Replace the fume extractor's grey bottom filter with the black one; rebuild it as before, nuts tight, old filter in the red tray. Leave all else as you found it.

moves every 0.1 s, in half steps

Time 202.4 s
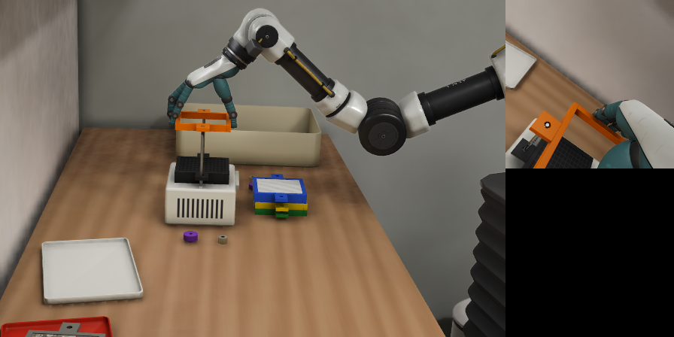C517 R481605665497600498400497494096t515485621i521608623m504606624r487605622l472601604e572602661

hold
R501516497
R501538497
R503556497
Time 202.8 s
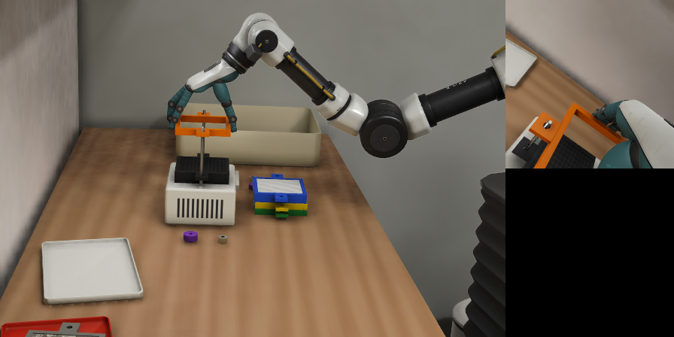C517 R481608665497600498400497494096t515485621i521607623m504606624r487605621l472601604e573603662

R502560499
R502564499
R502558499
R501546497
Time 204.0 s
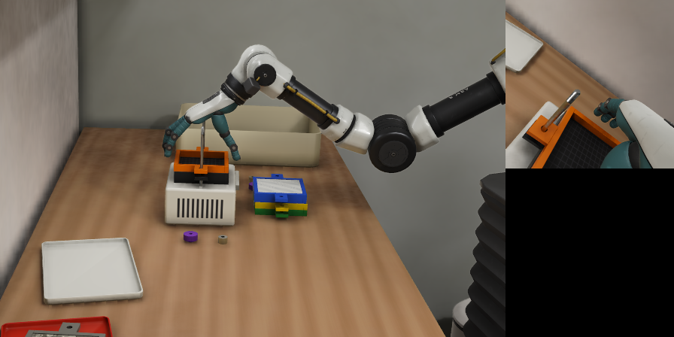C517 R481623665497600498400496494096t516475616i521616618m504616620r487614617l473608600e577610662

R503416497m500502499r500503498l499504497
R504412499m500500501l499504497
R504412499l499504497
R509414501l499504496
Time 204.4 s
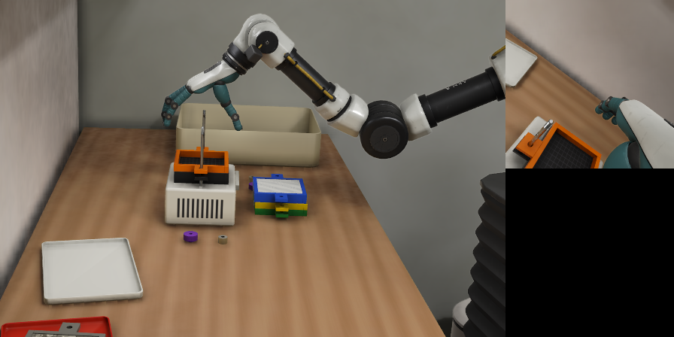C517 R481608665497600498400496494096t515474615i521619615m504620617r487620613l473612596e572602661

R519422504t500501501m500499500r500499501
R550446513t500504502i500499500m500498500
R582476524t500501501i500499502m500499501l499502498
R604508531499502498500t500505502i500498501m500498501
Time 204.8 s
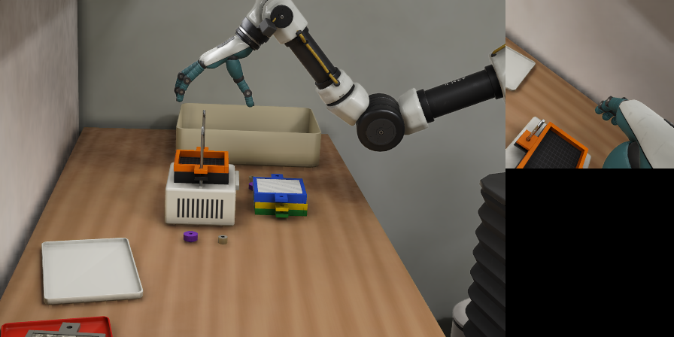C517 R489595667496600498400496494096t515476616i521619616m504619617r487619614l473613596e573602665

R607528532t500510504i500495502m500497501
R596554527499500496500t500499499i500499500m499500500
R584574524499500496500t500496498m500501500
R574588519
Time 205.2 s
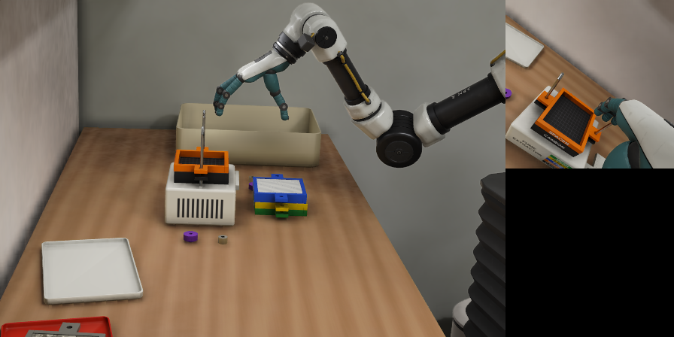C517 R508605673497600498400497495096t515478617i521617617m504618618r487619614l473613596e588614684

R566594515499500496500i500501500
R554600513
R545602511
R533588509
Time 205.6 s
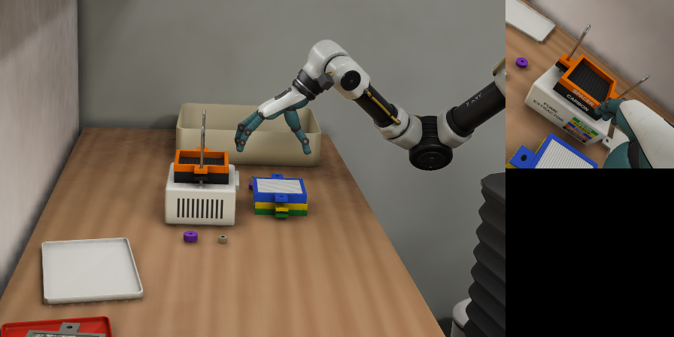C517 R519625677499600497400499495096t515476616i521618617m504618618r487619614l473613596e608620700

R524566506
R511534502
hold
R501498497
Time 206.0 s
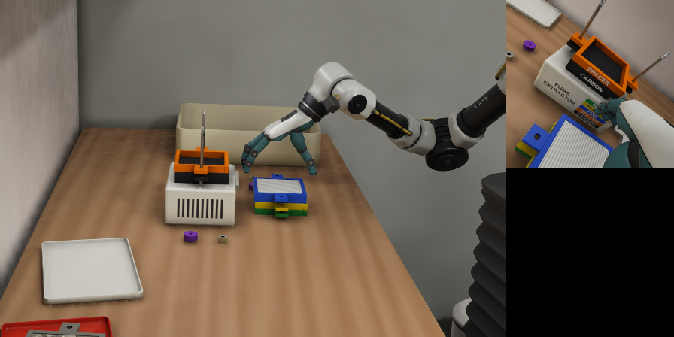C517 R522634678499600497400499495096t515476616i521618617m504618618r487619614l473613596e616621704

hold
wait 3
R499496498
hold
hold
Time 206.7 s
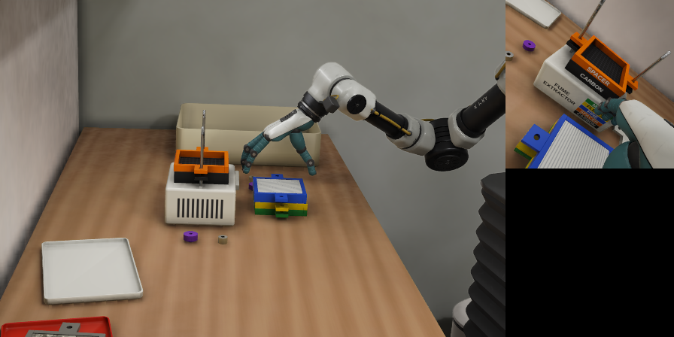C517 R522634678499600497400499495096t515476616i521618617m504618618r487619614l473613596e615621703

hold
R503510497
R503524497498502501500
R504532499
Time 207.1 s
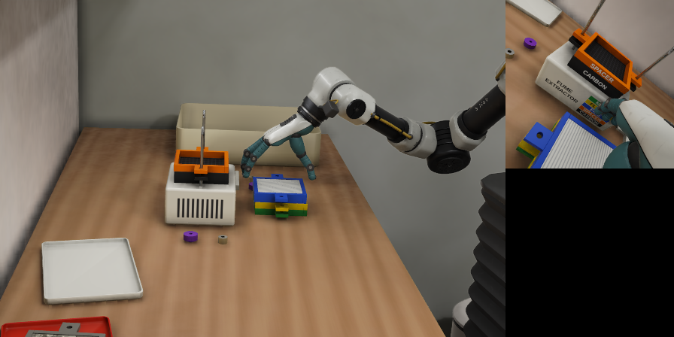C517 R522637677499600496400499496096t515476616i521618617m504618618r487619614l472613596e616622703

R504532499
R503530497
R501526497
R502514499
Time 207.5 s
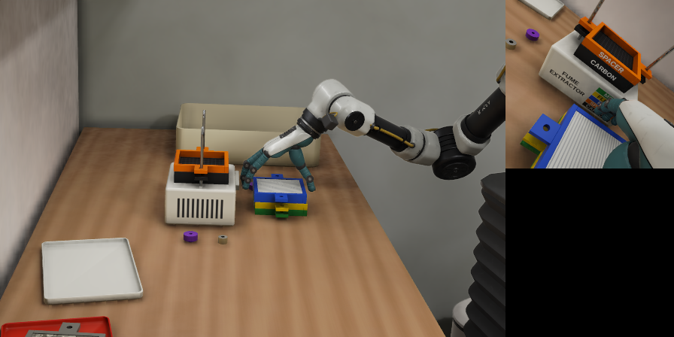C517 R522643677499600496400499496096t515476616i521618617m504618618r487619614l472613596e619625701

hold
hold
Rt500502502i500494504m500494504r500494504l500491506
Rt500511507i500488507m500488507r500488507l500488508
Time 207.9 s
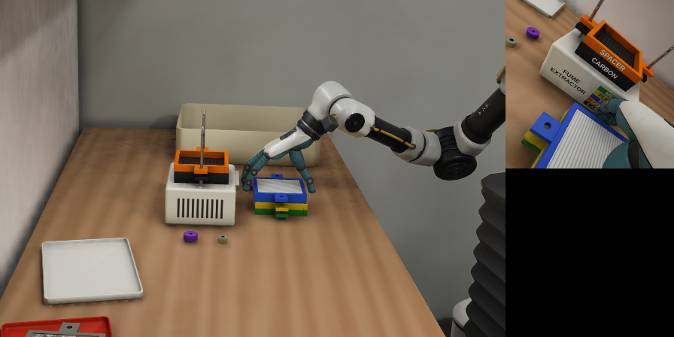C517 R522644678499600496400499496096t515477617i521615619m504616620r487616616l473608600e619625701

Ri500488507m500488506r500488507
Rt500510505i500487505m500488504r500488504l499496502
Rt500510503i500496501m500500499r500496501l499503498
Rt500525506i499490502m500499499r500497501
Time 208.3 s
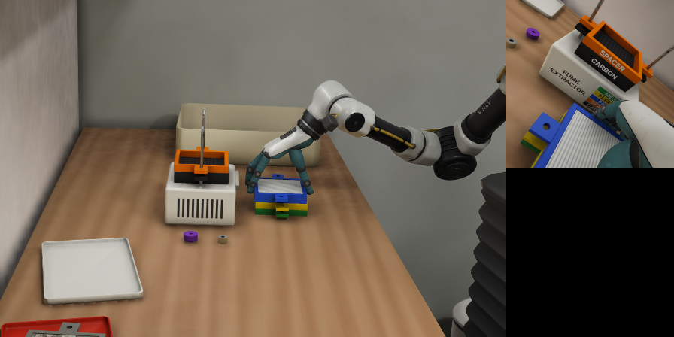C517 R522644678499600496400499496096t515482621i521608623m504607624r487606621l473598605e619625701

Rt500541506i499486503m500496500r500497501
Rt500541504i499481504m500491501r501493502
R501494497500500500500t500538504i500479505m500489501r501494502
R499476498
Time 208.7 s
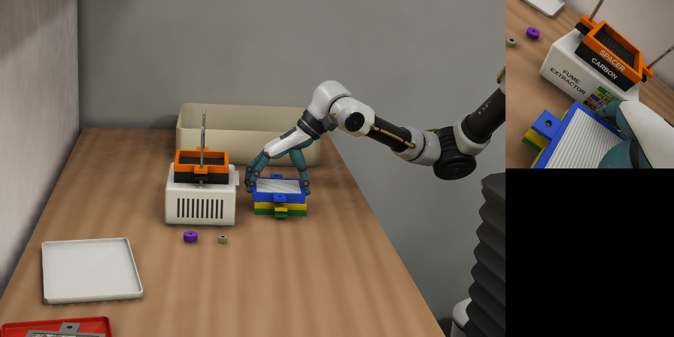C517 R522643678499600496400499496096t515487622i521610622m504608623r487608621l473599605e619625701

R499452496
R494426496t500536504r500492502
R489410494
R477398491
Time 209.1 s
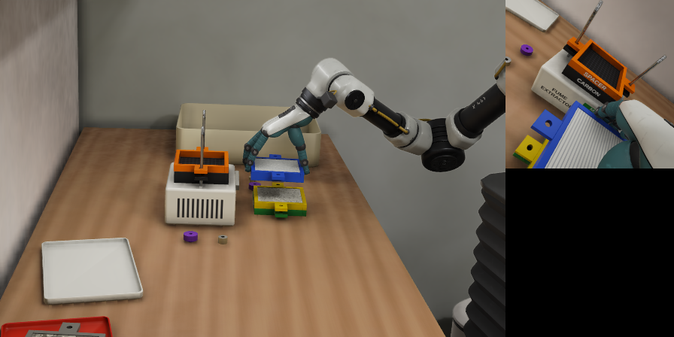C517 R520629677499600496400499496096t516486622i521609622m504608623r487608621l473600605e613621702

R470394488
R458396484
R447398480
R440404478t498536504m500489502r501493502
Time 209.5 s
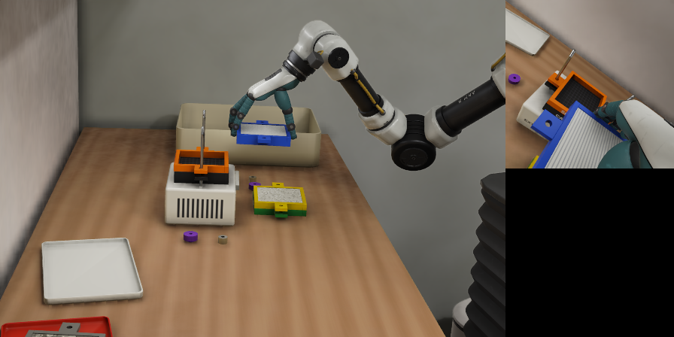C517 R511610674499600496400499496096t516486622i521609622m504608623r487608621l473600605e595617691

R435410476
R426422475
R418436471
R408458467
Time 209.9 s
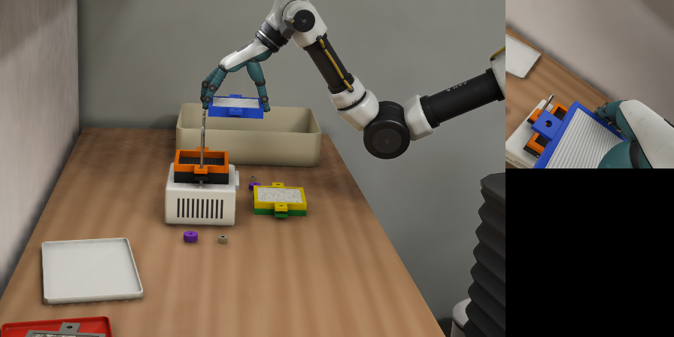C517 R495596669500600496400500496096t515486622i521609622m504608624r487608621l473600605e577606672

R405480466501498502500
R424506474
R449520483
R478518493t499534504m500488501r501492502
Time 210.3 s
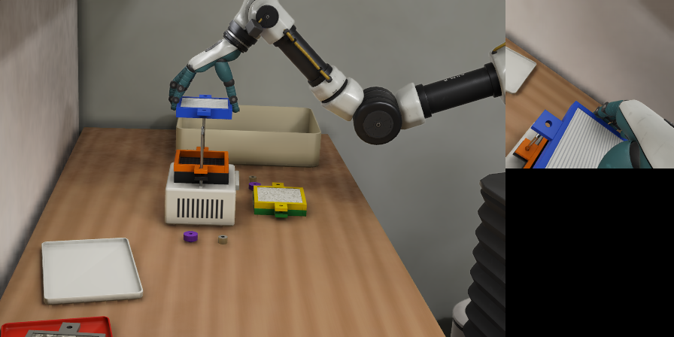C517 R481598664500600496400500495096t515486622i521609622m504608624r487608621l473600605e569596661

R495506498
hold
hold
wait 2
R504500499502500499500
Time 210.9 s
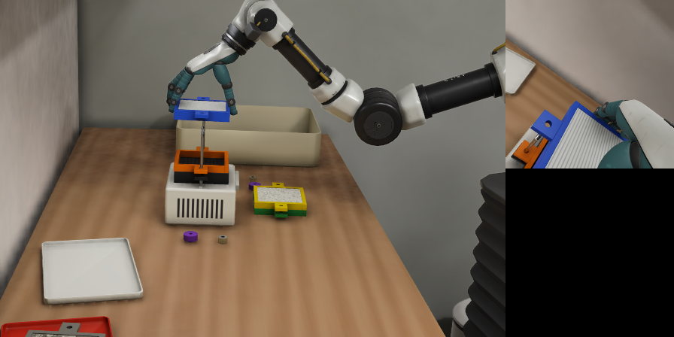C517 R481598665499600496400499495096t515486622i521609622m504608624r488608621l473600604e569596661

R504504499
R504508499502500499500
R504508499
R506508498502500499500
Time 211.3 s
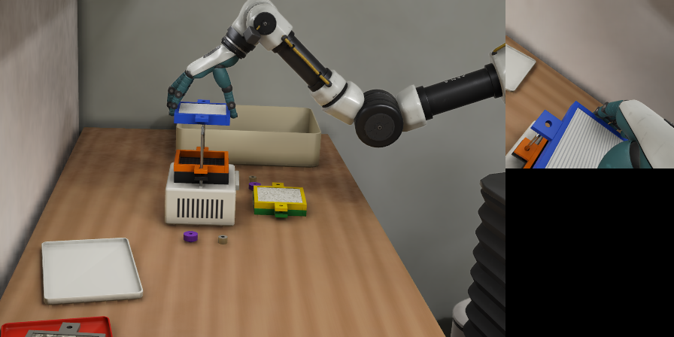C517 R481600665500600497400500495096t515486622i521609622m504608624r488608621l473600604e570597660

R506506498
R504506499t498533504i500478505m500488502r500491502
R504506499
R504508499
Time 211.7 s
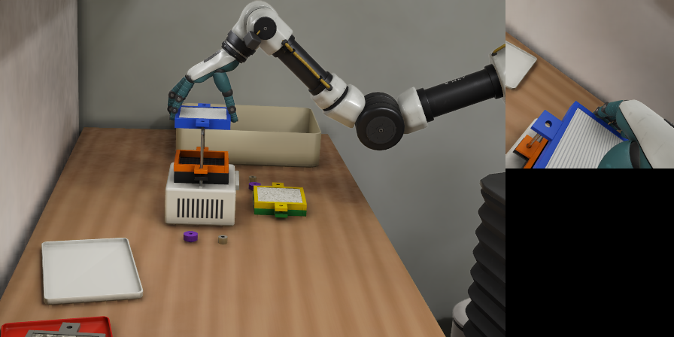C517 R481602665500600498400500495096t515486622i521609622m504608624r487608621l473601604e570599660

R504508499
R502508499
R502506499
hold
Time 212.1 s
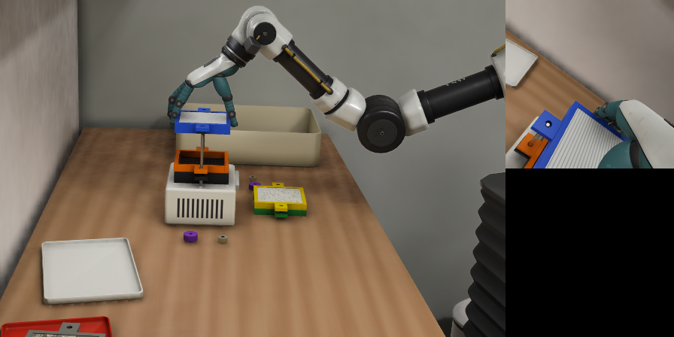C517 R481605665500600497400500495096t515486622i521609622m504608624r487608621l473601604e571600661

R504498499
hold
Rt498532504
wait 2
R504510499
R504528499
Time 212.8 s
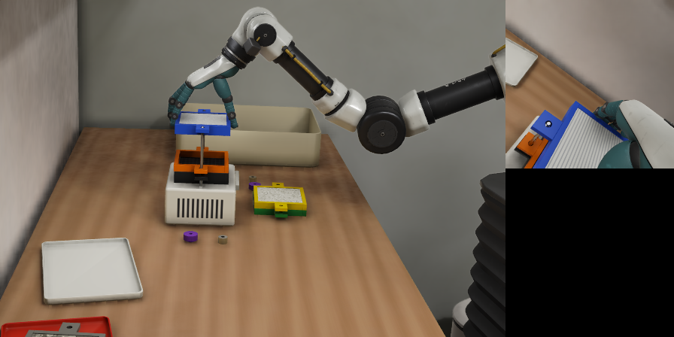C517 R482606665500600497400500495096t515486622i521609622m504608624r487608621l473601604e571601661

R502542499
R502544499
R502544499
R504542499t498531504
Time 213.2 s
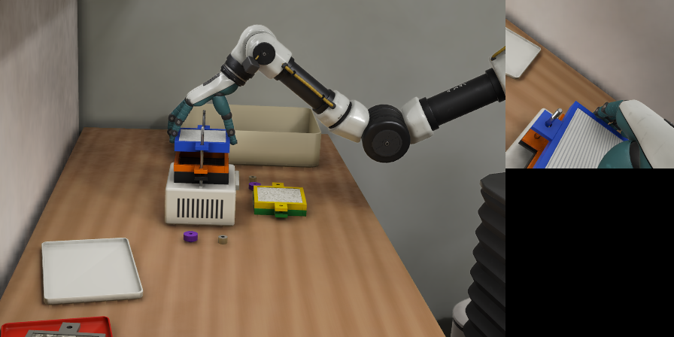C517 R482614665500600497400500495096t515486622i521609622m504608624r487608621l473601604e574606662

R503534497
R503524497t498523504i500483504m500491501r500494502
Rt499508502i500495502m500497501r500498501l500501500
Rt500499500i500501499m500501499r500501499
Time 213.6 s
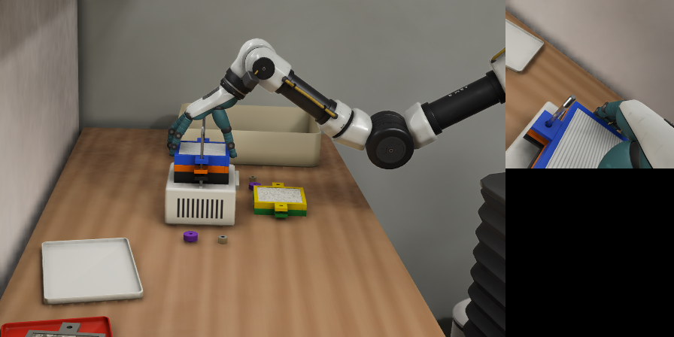C517 R482621665500600497400500495096t515485622i521609622m504608624r487608621l472602604e576609662

Rt500498499i500503498m500503498r500503498l500502499
R502492499t500497499i500505497m500505497r500504497l500504498
R502472499t500489494i500514490m500514491r500512492l500511492
R504448499t502488492m500511493r500509494
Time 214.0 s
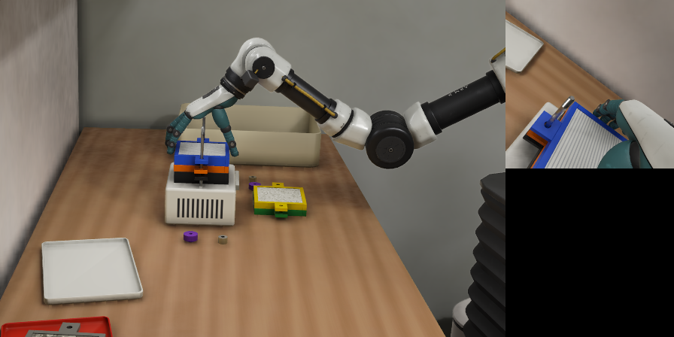C517 R481620665500600497400500495096t515480620i521616618m504615620r487613618l473606601e576608662

R504428499t501493494i500506496m500505496r500507496
R504420499t500499498i500498502m500499500
R502416499
R506418500t499503502i500496504m500498502r500499501l499505496
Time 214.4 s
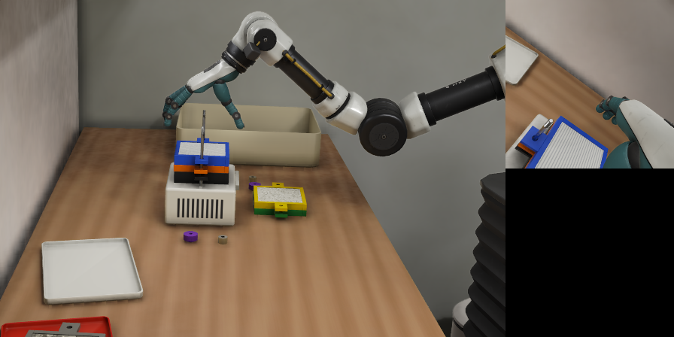C517 R482605665500600497400500495096t515474615i521620615m504620616r487620614l473610598e571601661

R527432504t500506503i500498501m500499501
R552452512t500501501m500501500
R580482523i500499501m500500501
R597508529t500498499i500500501
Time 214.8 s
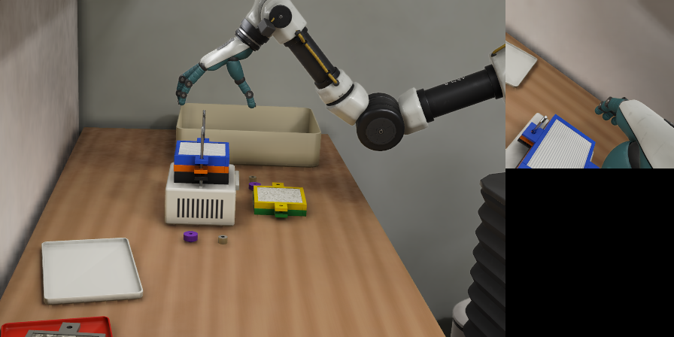C517 R488596667500600498400500495096t515477617i521618616m504619617r487619614l472614595e572601665

R605530533500500500500m500499501
R602544532i500499500
R592560527
R581576522497500499500
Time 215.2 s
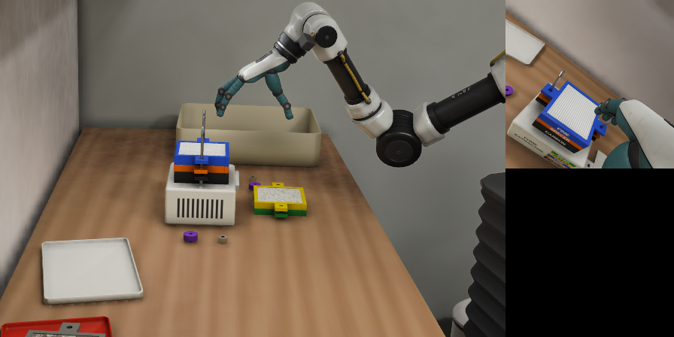C517 R509604674499600498400499495096t515475616i521618617m504619618r487619614l472614595e588614684

R564590516
R549600511
R534606506
R525606503
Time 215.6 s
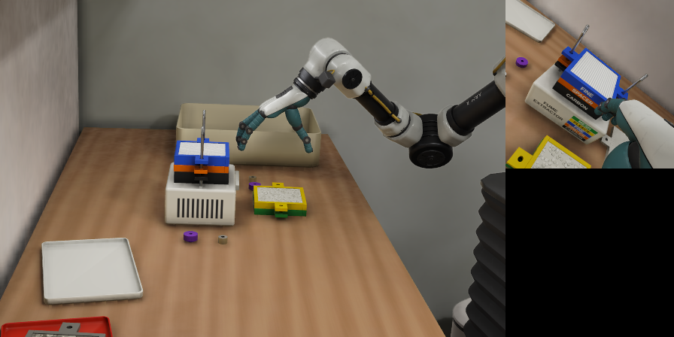C517 R520624677499600497400499495096t515475616i521618617m504619618r487619614l472614595e608619701

R518588502
R514566503
R507534502
hold
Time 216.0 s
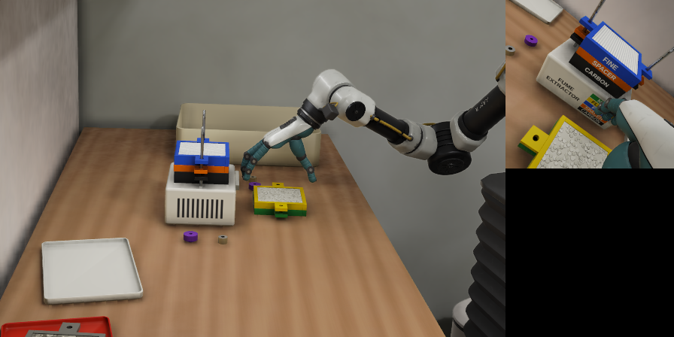C517 R522638678499600497400499495096t515475616i521618617m504619618r487619614l472614595e617623702

R501498497
hold
hold
R503510497
R503524497500502500500
